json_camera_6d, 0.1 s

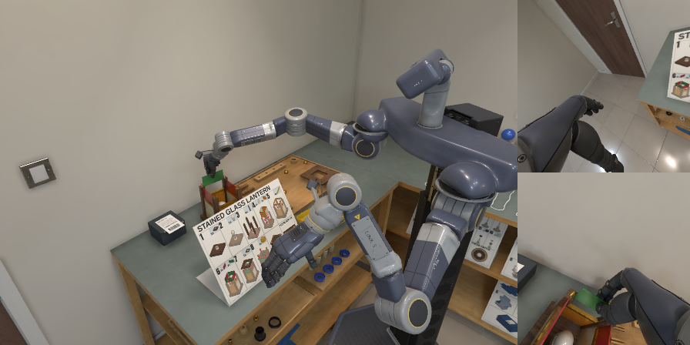R -209 9 1496, 2 84 54, -57 -44 69, 0, tips 16 39 124, 24 52 125, 6 53 125, -10 43 56, -22 42 51. L 75 231 801, 5 87 49, 96 -17 20, 96, tips 15 12 123, 21 -106 124, 4 -106 125, -13 -107 122, -28 -104 102. Base. Camera 963, -4 -87 -49
{"right": {"position": [-0.209, 0.009, 1.496], "rotation": [-0.820, 0.321, -0.475, -0.573, -0.437, 0.694], "gripper": 0.000, "thumb": [0.016, 0.039, 0.124], "index": [0.024, 0.052, 0.125], "middle": [0.006, 0.053, 0.125], "ring": [-0.010, 0.043, 0.056], "little": [-0.022, 0.042, 0.051]}, "left": {"position": [0.075, 0.231, 0.801], "rotation": [-0.260, -0.467, 0.845, 0.964, -0.168, 0.204], "gripper": 0.096, "thumb": [0.015, 0.012, 0.123], "index": [0.021, -0.106, 0.124], "middle": [0.004, -0.106, 0.125], "ring": [-0.013, -0.107, 0.122], "little": [-0.028, -0.104, 0.102]}, "base": [0.000, 0.000, 0.000]}

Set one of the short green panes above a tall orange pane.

{"right": {"position": [-0.209, 0.020, 1.502], "rotation": [-0.820, 0.321, -0.474, -0.573, -0.437, 0.694], "gripper": 0.000, "thumb": [0.017, 0.049, 0.121], "index": [0.023, 0.047, 0.123], "middle": [0.006, 0.048, 0.123], "ring": [-0.010, 0.043, 0.056], "little": [-0.022, 0.042, 0.051]}, "left": {"position": [0.075, 0.231, 0.801], "rotation": [-0.260, -0.467, 0.845, 0.965, -0.168, 0.204], "gripper": 0.096, "thumb": [0.015, 0.012, 0.123], "index": [0.021, -0.106, 0.124], "middle": [0.004, -0.106, 0.125], "ring": [-0.013, -0.107, 0.122], "little": [-0.028, -0.104, 0.102]}, "base": [0.000, 0.000, -0.001]}
